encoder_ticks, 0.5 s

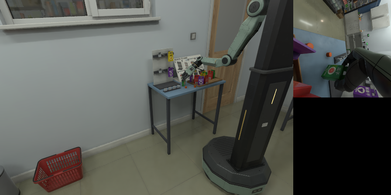R joints -12 18 69 51 -81 -138, 583 283 79, 46 41 -79, -66 75 0, 36, tips 19 18 149, 19 94 150, 8 52 90, -13 49 79. Torso joints 783. Base. Camera -875 985 622, 89 -16 -43, -21 -98 -8
1908,2255,2837,2628,1131,478,36,19,18,149,19,94,150,8,52,90,-13,49,79,783,0,0,2048

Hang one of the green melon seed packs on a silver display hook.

1908,2253,2853,2626,1122,488,18,20,31,147,20,82,149,8,53,82,-13,49,74,783,0,0,2048
